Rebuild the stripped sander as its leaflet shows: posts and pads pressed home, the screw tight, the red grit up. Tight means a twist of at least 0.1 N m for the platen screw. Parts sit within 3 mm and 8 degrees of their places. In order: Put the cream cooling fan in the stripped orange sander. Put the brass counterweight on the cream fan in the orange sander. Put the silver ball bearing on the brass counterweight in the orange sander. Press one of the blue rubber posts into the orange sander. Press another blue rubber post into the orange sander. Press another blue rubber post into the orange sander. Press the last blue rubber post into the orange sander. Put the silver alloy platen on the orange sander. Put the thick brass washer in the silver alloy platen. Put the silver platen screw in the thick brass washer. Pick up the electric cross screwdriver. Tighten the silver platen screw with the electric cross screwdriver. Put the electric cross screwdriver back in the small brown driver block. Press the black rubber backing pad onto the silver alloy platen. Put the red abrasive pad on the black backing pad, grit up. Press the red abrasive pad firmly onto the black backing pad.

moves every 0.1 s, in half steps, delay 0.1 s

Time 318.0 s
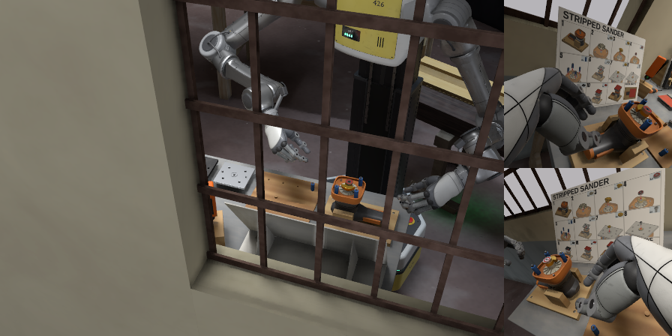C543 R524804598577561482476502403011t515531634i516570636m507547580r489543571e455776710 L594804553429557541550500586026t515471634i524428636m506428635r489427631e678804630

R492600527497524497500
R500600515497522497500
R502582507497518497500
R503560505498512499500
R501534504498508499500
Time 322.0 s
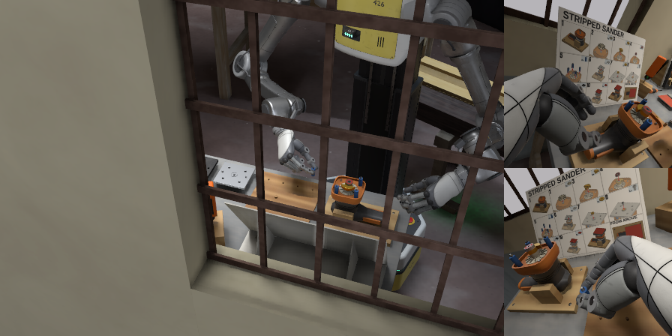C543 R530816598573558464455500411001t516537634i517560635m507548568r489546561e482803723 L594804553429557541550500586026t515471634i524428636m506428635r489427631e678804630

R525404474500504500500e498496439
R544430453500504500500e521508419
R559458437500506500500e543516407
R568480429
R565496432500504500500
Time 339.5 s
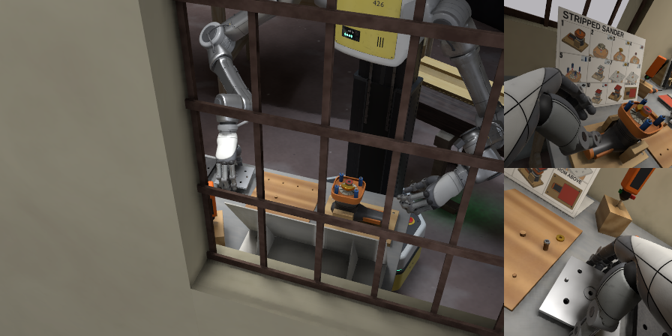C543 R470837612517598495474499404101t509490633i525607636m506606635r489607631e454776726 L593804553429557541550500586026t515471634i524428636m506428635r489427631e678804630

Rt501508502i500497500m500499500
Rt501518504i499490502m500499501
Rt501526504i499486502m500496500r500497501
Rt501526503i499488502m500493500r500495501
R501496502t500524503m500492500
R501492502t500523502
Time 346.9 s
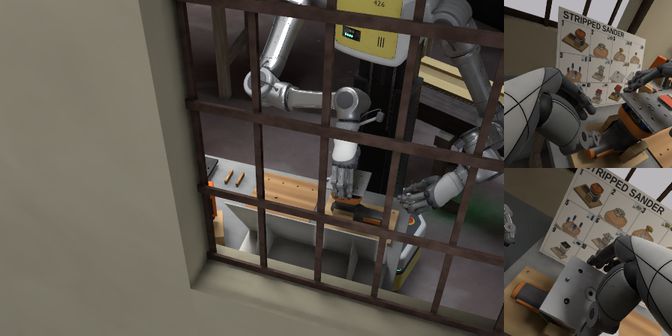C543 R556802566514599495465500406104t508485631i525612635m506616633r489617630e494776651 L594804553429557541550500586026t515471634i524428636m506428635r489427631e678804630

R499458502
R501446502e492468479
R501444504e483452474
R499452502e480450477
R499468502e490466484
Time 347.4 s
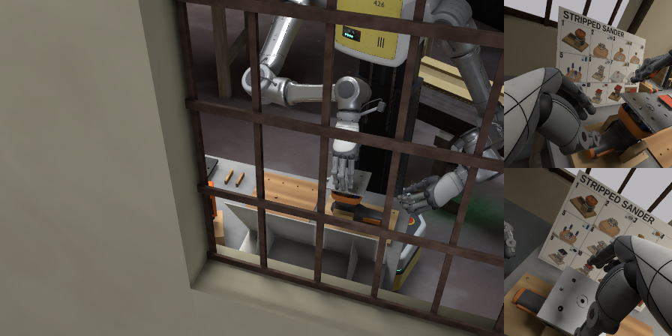C543 R557792566514599494464500407104t508486631i525612635m506617633r489617630e492770647 L594804553429557541550500586026t515471634i524428636m506428635r489427631e678804630

R499484504
hold
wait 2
Ri500505498
Rt500501501i498504498m499487501r499493501
Rt500502502i495502499m499455490r498465498
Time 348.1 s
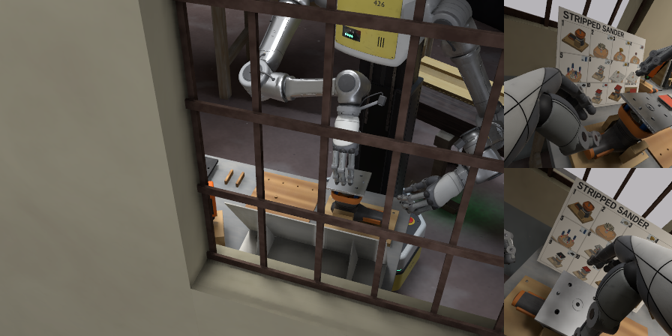C543 R556789566514599495465500407104t508486631i525612635m506617633r489617630e491765645 L594804553429557541550500586026t515471634i524428636m506428635r489427631e678804630

Rt500504502i493500500m500438465r499433473
Ri494500499m501449450r500439451
Rm502476460r501465449
Rr501491468
Rm500499494r501498491
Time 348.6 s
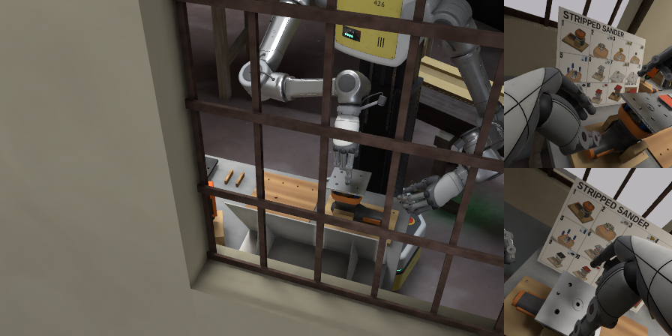C543 R556789566514599495465500407075t509489633i517612634m506550592r488547593e491766645 L594804553429557541550500586026t515471634i524428636m506428635r489427631e678804630

Rr501500495
hold
R493498504t501505501i500492502
R469498511500498500500t501508501i500489502
R440498517499494502500t502510500i500487501
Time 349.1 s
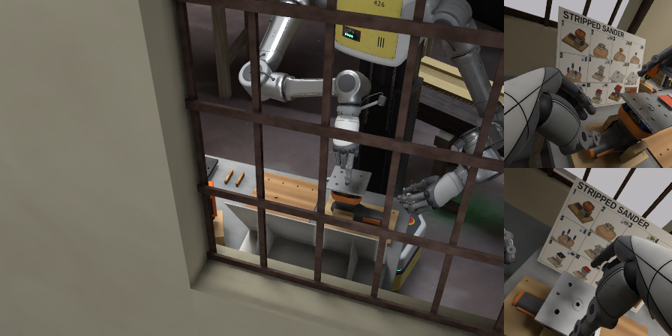C543 R556789566514599495465500406072t509491633i516610634m506547581r490543572e490766646 L594804553429557541550500586026t515471634i524428636m506428635r489427631e678804630

R413498525501490504500t502510500i500489499
R397498529501488504500t502510499i500490495e420488555
R392498532501488502500t502510496i500490492e418484563
R392500532501488502500t503511493i500490490
R394506530501488504500t503510490i500490492
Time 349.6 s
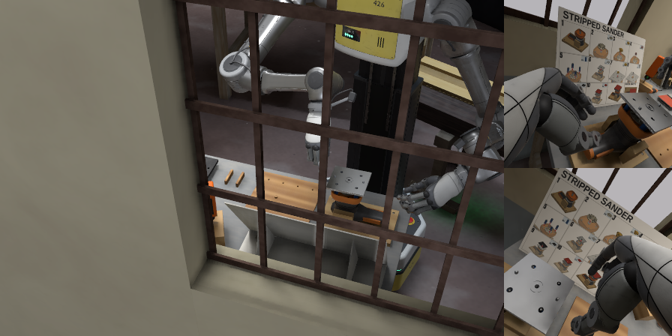C543 R537788571512599495471499404048t511506633i517592633m506547581r490543571e473764658 L593804553429557541550500586026t515471634i524428636m506428635r489427631e678804630

R394516530501486504500t502510492i500490496
R397532529501484504500t502510495i501490499
R404546527500484506500t502508498i501495500
R415562524500484506500i501496500e465500565
R424576523502484507500t501504500i500498500
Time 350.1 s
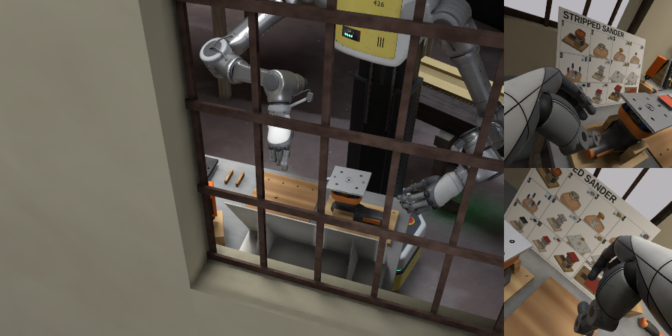C543 R508795578508600498485499401021t515524622i517575624m507547581r490543571e458763677 L594804553429557541550500586026t515471634i524428636m506428635r489427631e678804630

R435588520501482504500t501504500
R442594518501482504500t499499500i500496499m500500499r500500499
R449594516500484506500t500499500i500499500r499500500
R454586515500486506500t500501500i500501500
R465570512499488504500i500501500m500500501
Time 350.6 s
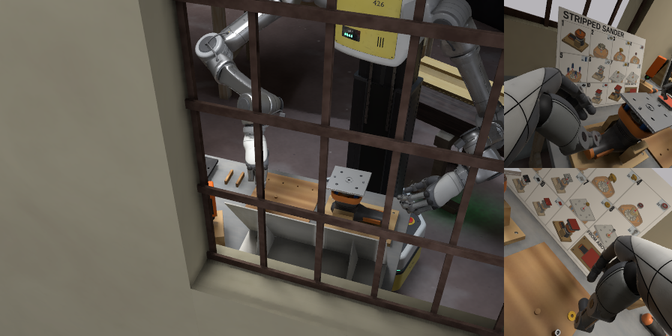C543 R491817582502600500501500400017t516526622i518572623m507547580r489543571e454766689 L594804553429557541550500586026t515471634i524428636m506428635r489427631e678804630

R474546509499492502500
R488522507r501500500
R497506503
hold
hold
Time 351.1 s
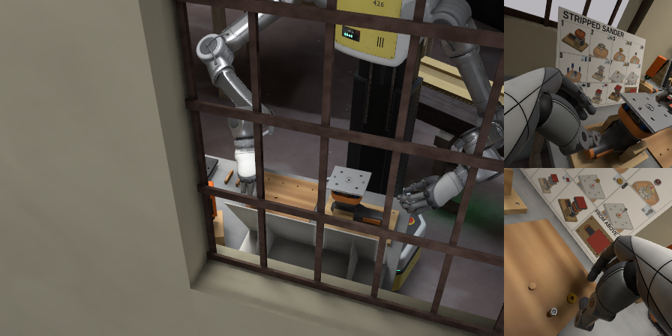C543 R485829584501600500507500400016t516528622i518573623m507547580r490543571e454769692 L593804553429557541550500586026t515471634i524428636m506428635r489427631e678804630

hold
R501518502
R501538502499498502500
R501546504
R499540502
R499534502
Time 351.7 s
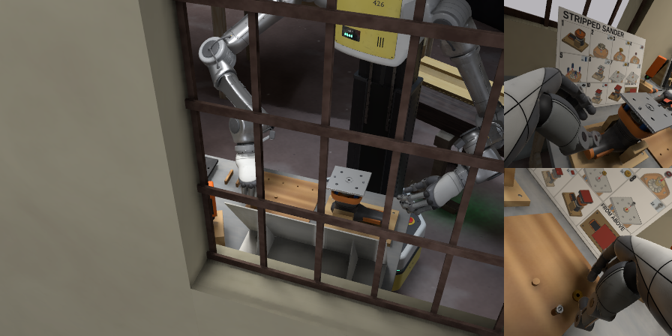C543 R485835584500600500508500400016t516528622i518573623m507547580r490543571e456772692 L593804553429557541550500586026t515471634i524428636m506428635r489427631e678804630

R499524502
R499512504
hold
Ri500500501
Rt500501500
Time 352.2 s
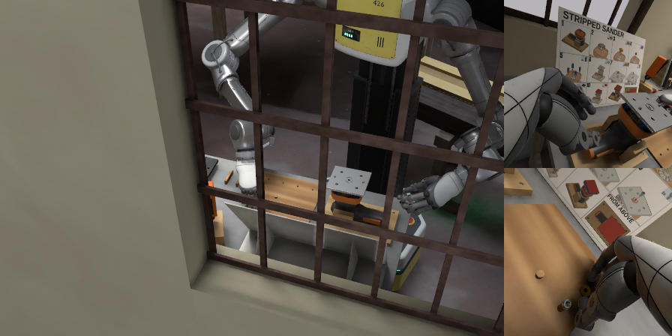C543 R485840584500600500508500400016t516528622i518573623m507547580r490543571e458775693 L594804553429557541550500586026t515471634i524428636m506428635r489427631e678804630

Rt501504501i500496501
Rt501504500
Rt501505500i500495500
Rt501505500i501495500
Rt501505500i501495500
Rt501505500i501495500
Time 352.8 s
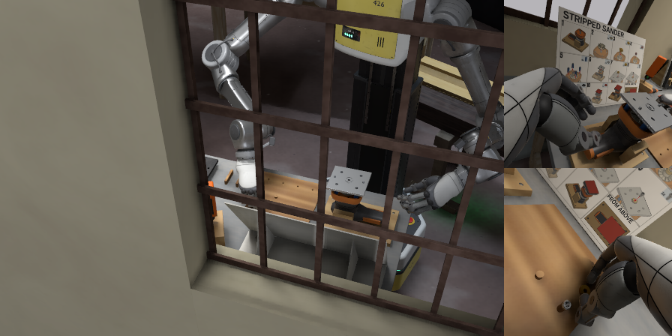C543 R485840583500600500508500400008t517534622i518569623m507547580r490543571e458775693 L594804553429557541550500586026t515471634i524428636m506428635r489427631e678804630

Rt501505500i500496500
Rt500501500i499500500
Rt500503499i500497499m500500498r500500499
Rt500504498i500496498m500500496r500500497
Rt500505498i501495498
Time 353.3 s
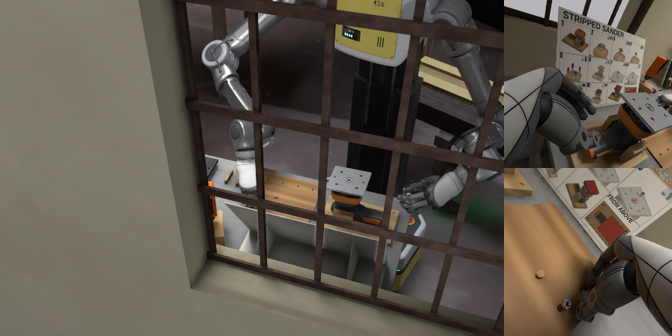C543 R485840584500600500508500400003t517537623i518566623m507547580r490543571e458775693 L594804553429557541550500586026t515471634i524428636m506428635r489427631e678804630

Rt500505499m500500497r500500497
Rt500505499m500500497r500500497
R501498502t500504499m500500497r500500497e497494497
R501492502e495492496
R499480502t500504499m500500497r500501497e492488498
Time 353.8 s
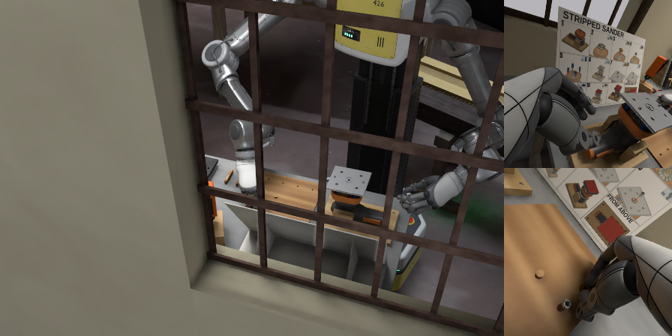C543 R485840584500600500508500400002t518538622i519565623m507547574r490543566e458774692 L594804553429557541550500586026t515471634i524428636m506428635r489427631e678804630

R499472502t500503499i500498500m500500497e492486500
R501478502t500502499m500500499r499501499e494490498
Rt500502499e499496498
Rt500502499m500500502r500500501
R499498502t500502500i501497499r500500501
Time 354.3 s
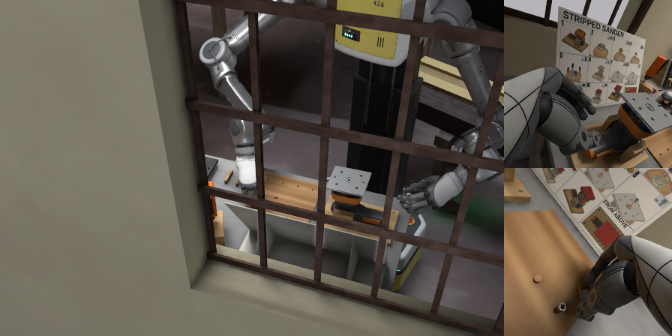C543 R485836584500600500508500400001t518539622i518565624m507547571r489544564e456772692 L594804553429557541550500586026t515471634i524428636m506428635r489427631e678804630

R501494502
R513474500
R525452495t500503499i500497499r500500501
R538428493
R547412489
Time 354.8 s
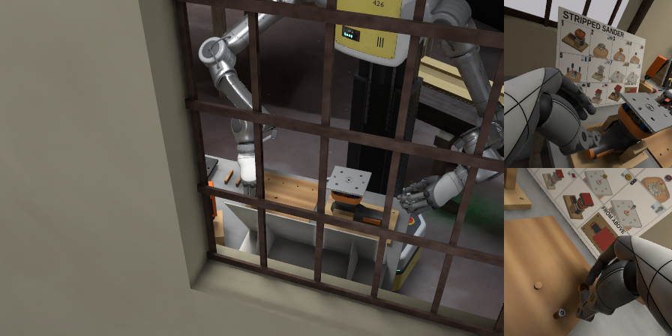C543 R487831583500600500508500400001t518538623i519564624m507547573r489544565e456771691 L593804553429557541550500586026t515471634i524428636m506428635r489427631e678804630

R552402489
R556404488t500504499i501496499e496462457
R563410486t500504498i501496498r500500499e501464450
R572420484t500505499i501495498m500500499r500501498e511472443
R583434482t500505498i501494497m500501498e524484436
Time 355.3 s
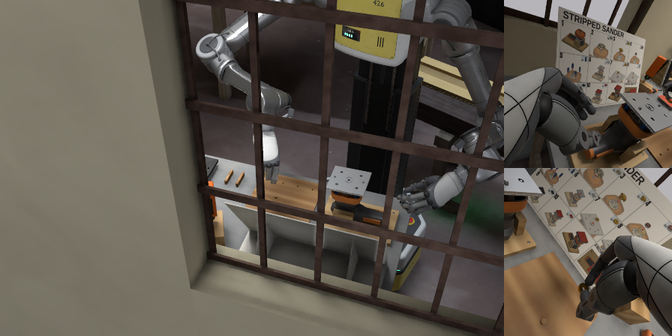C543 R499811580500600500508500400001t518539622i519564624m507547573r489544565e455763683 L594804553429557541550500586026t515471634i524428636m506428635r489427631e678804630

R592448478t500505498r500501498e534490429
R601466477t500505498m500501498e546498426
R606482476t500505498e553506429
R606494476t500506499r500500499e561510431
R606502476t500505499i501495498e564514434
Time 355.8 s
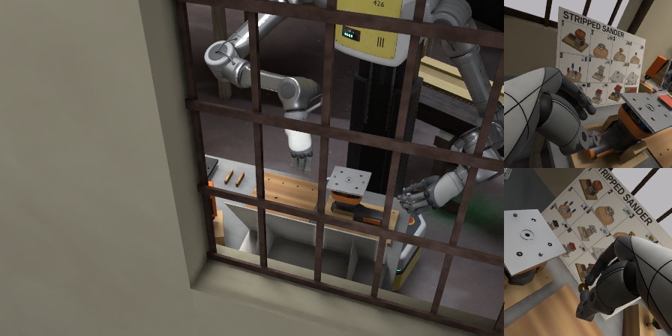C543 R525797574500600500508500400002t518539622i519564624m507548570r489546563e465761665 L594804553429557541550500586026t515471634i524428636m506428635r489427631e678804630

R603504477t500504499r500500501e569512438
R596504479t499503498i500496498m500499502e567510445
R579502482t500503498r500499502
R558502489t499504499m500499502r500499502
R530500497t500504499i501497499
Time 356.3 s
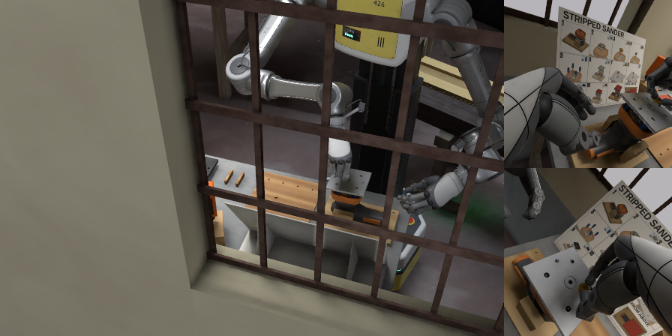C543 R550798568499600501508501400001t518538622i519564624m507548572r489545563e481764651 L594804553429557541550500586026t515471634i524428636m506428635r489427631e678804630

R510498501
hold
hold
R499500504496500501500
R498502506493500504500
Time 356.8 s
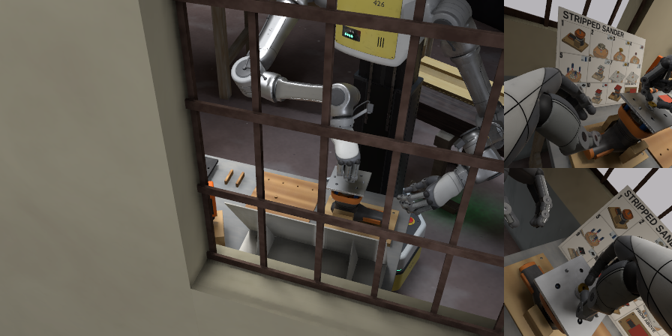C543 R554799567500600500508500400001t518539623i519564624m507547572r489545565e485764649 L593804553429557541550500586026t515471634i524428636m506428635r489427631e678804630

R496504505490500505500
R496504505493500504500
R499502504495500503500
R499500504
hold
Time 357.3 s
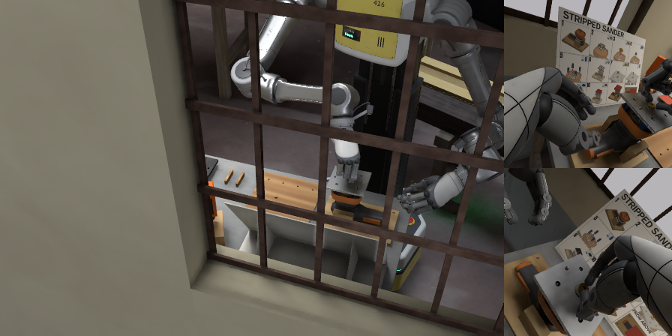C543 R554800567497600494508494400001t518539623i519564624m507547572r489545565e484766650 L594804553429557541550500586026t515471634i524428636m506428635r489427631e678804630

hold
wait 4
R501502502
R501506502
R499506504
R499502504
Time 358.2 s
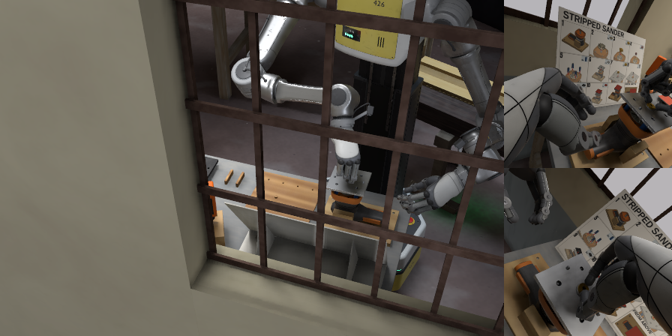C543 R554800567496600494508494401001t518539623i519564624m507547572r489545565e484767650 L594804553429557541550500586026t515471634i524428636m506428635r489427631e678804630

hold
hold
Rt500503499i500497499m500500501
Rt500501500i500499500
Rt500499500i500501500m500500499
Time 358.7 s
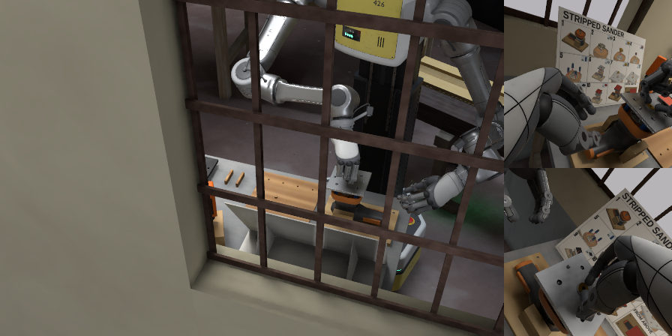C543 R554801567496600494508494400001t518539623i519564624m507547573r489545565e484767651 L594804553429557541550500586026t515471634i524428636m506428635r489427631e678804630

Rm500500499
Rt500498500i500502500
Ri500502500
Rt499496500i499504500
Rt498491500i499507500m500500503r500499502
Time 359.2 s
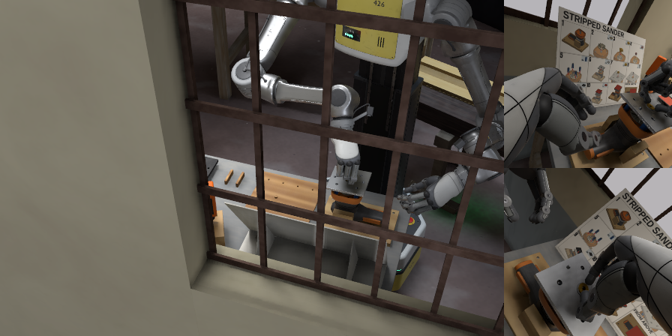C543 R554801567496600494508494400003t518538622i519566624m507547572r489545565e484767650 L594804553429557541550500586026t515471634i524428636m506428635r489427631e678804630

Rt498490500i499505500m500500505r500499504
Rt499494500m500500506r500499505
R499496504t500499500m500500505
R493482504501504498500r500500502
R485468508500510494500t500502500r500500501
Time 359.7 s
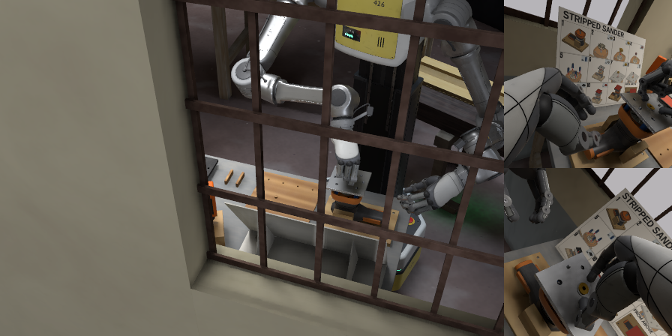C543 R554801568496600494508494400015t516529622i518572624m507547579r489543570e484767651 L594804553429557541550500586026t515471634i524428636m506428635r489427631e678804630

R473476513500520487500r500500501
R463492518501530484500
R457502518501534482500i500499500e486526531
R457506518500534481500e486526531
R457506518500534481500
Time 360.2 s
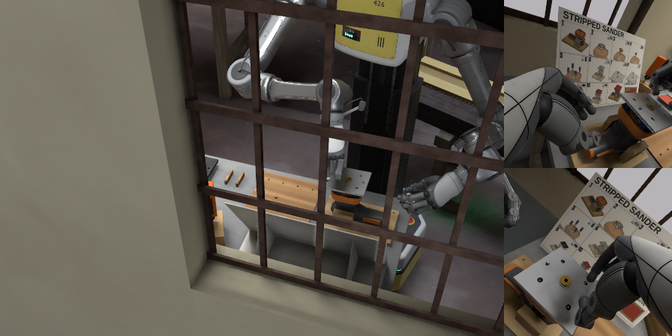C543 R547797570507600494488495401013t516530622i518572624m507547580r489543571e481770655 L594804553429557541550500586026t515471634i524428636m506428635r489427631e678804630

R459506519501532484500
R468502515502526488500
R478502512501520490500
R488500507
hold
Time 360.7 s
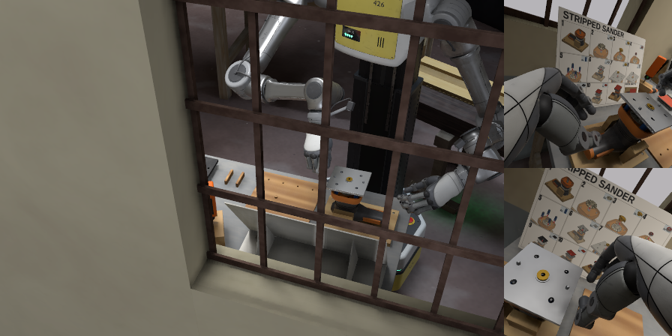C543 R538799573520598492462500407013t516530622i518571624m507547580r489543571e479777663 L594804553429557541550500586026t515471634i524428636m506428635r489427631e678804630

hold
hold
R503514503500504500500
R506528502500506500500
R510532501
R510522501499504502500
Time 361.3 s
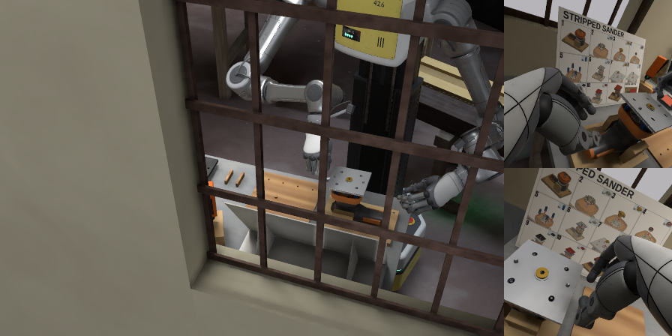C543 R538802573519598491460500408013t516530622i518571624m507547580r489543571e480779664 L594804553429557541550500586026t515471634i524428636m506428635r489427631e678804630

R508512500
R504502499500502500500
R504498501
R504496501
hold
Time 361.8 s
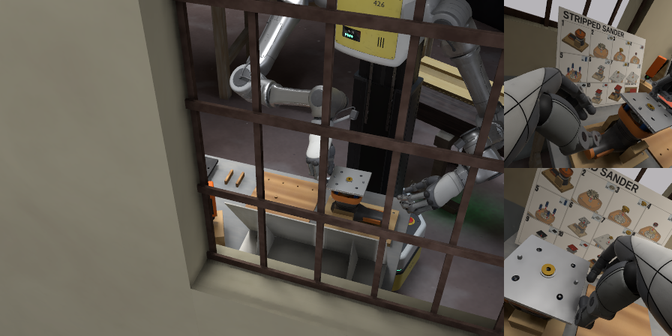C543 R540805573519598491458500409013t516530622i518571624m507547580r489543571e483780663 L594804553429557541550500586026t515471634i524428636m506428635r489427631e678804630

hold
hold
R478498512499498502500t500502499i500498499
R453498523501496502500t501505498i501495498m500500498r500500498e462490528
R429498535503494505500m500500496r500500497e443484543
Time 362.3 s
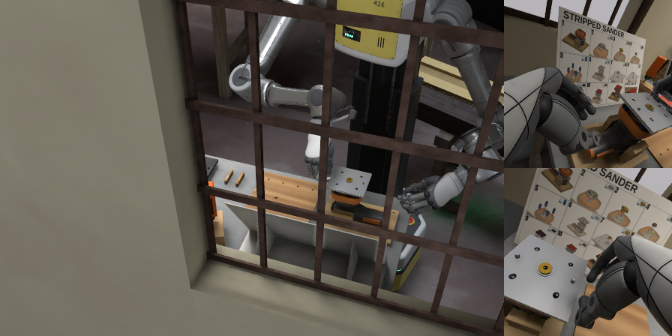C543 R539805573518598491459500409012t516531622i518571624m507547580r489543571e482780664 L594804553429557541550500586026t515471634i524428636m506428635r489427631e678804630

R414498541502492507500t500500501i500501501m500500501r500500501e435482553
R407504543502490507500e435480562
R409510543504490507500m500500502
R411524544503488509500m500500501
R414536541503488509500t500499500
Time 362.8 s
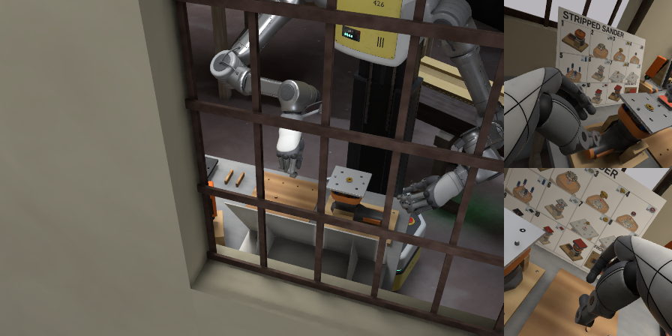C543 R518806582513599494465499406010t517532622i518570624m507547580r489543572e466776678 L593804553429557541550500586026t515471634i524428636m506428635r489427631e678804630

R419550538503488509500
R424558535503488511500e470490558
R433566534503486511500
R441566528503488509500
R456554522504492507500
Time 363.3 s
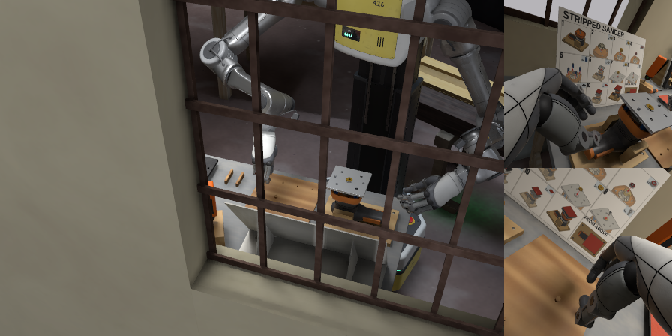C543 R495821592503600499478499402011t517532622i518570624m507547580r489543572e457774694 L594804553429557541550500586026t515471634i524428636m506428635r489427631e678804630

R468540517503494505500
R483520509
hold
hold
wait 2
R501516502499500502500
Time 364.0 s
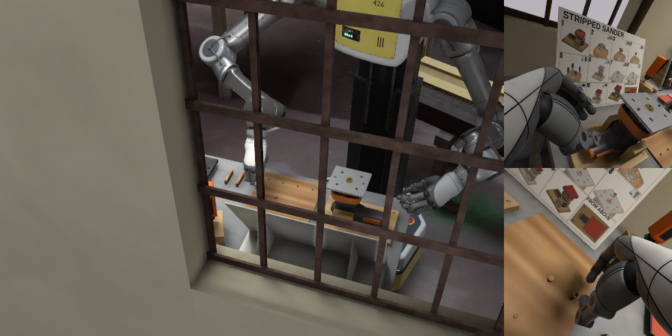C543 R489828594500600500481500402011t517532622i518570624m507547580r489543572e455774699 L593804553429557541550500586026t515471634i524428636m506428635r489427631e678804630

R501532502
R499536502
R499528502498498499500
R501516502
hold
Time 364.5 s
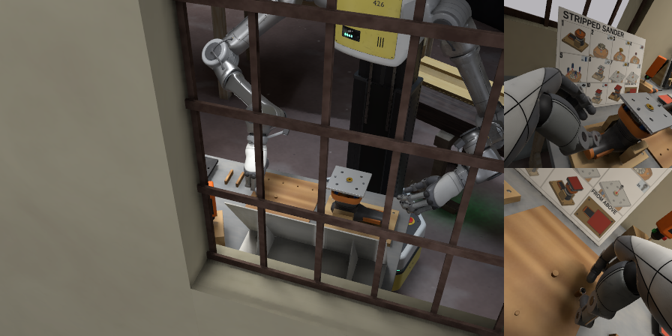C543 R489834594499600500481500402011t517532622i518570624m507547580r489543572e458778700 L593804553429557541550500586026t515471634i524428636m506428635r489427631e678804630

hold
Rt500502500i500498500
Rt501505500i500495500
Rt501505500i500495500
Rt501505500i501495500
Rt501505500i501495500
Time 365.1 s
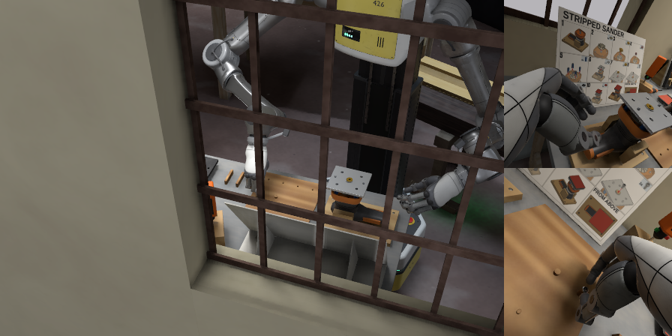C543 R490836594500600500482500402005t517535622i518566624m507547580r489543572e458778700 L593804553429557541550500586026t515471634i524428636m506428635r489427631e678804630

Rt501505500i501495500
Rt501505500i500495500
Rt500501499i500499499
Rt500504498i500496497m500500499r500500498
Rt500505498i501495497m500500496r500500497
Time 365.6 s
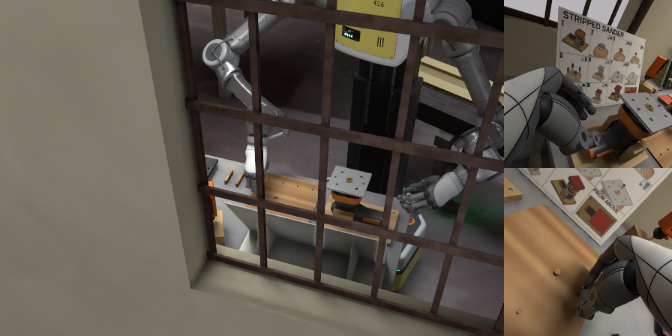C543 R490836594500600500482499402000t518540622i519562624m507547580r489543572e458778700 L594804553429557541550500586026t515471634i524428636m506428635r489427631e678804630

Rt500505499r500500497
Rt500504499m500500496r500500497
Rm500500497r500500497
Rt500504498m500500497r500500497
Rt500504498i500497499m500500497r500501497
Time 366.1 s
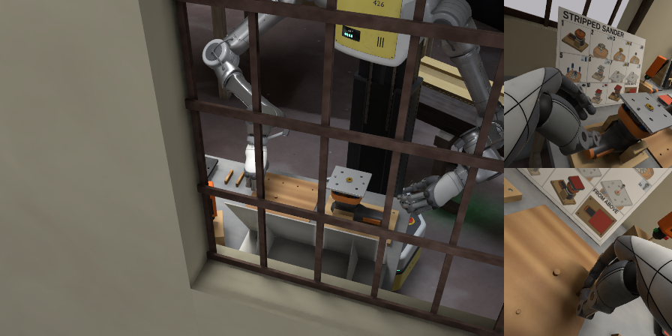C543 R490835594500600499482499402000t518541622i519560623m507547574r489543567e458778700 L593804553429557541550500586026t515471634i524428636m506428635r489427631e678804630

R499500502
R499496502t500504499m500500497r500501497
R499488502
R501474502t500503499i500499499m500501499r500501499
R504460501t500502499i500499499m500501501e488478490
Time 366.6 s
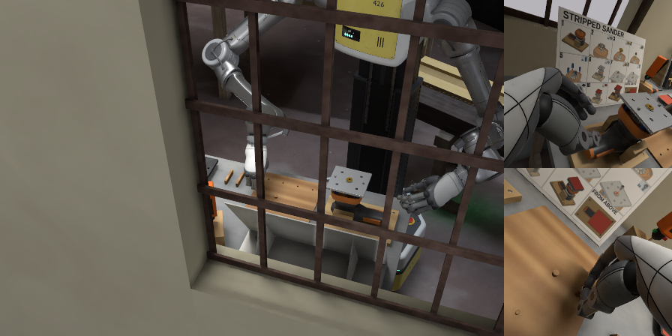C543 R489834594500600500482500402000t518541622i519560623m507547570r489545563e458778700 L593804553429557541550500586026t515471634i524428636m506428635r489427631e678804630

R518440495m500501502r500500502e488474478
R533422487t500502500i501498500e490472464
R545406482m500500502e494470450
R551398478t499502500r500500501e497464441
R560398476t500503499i500496499e502464432
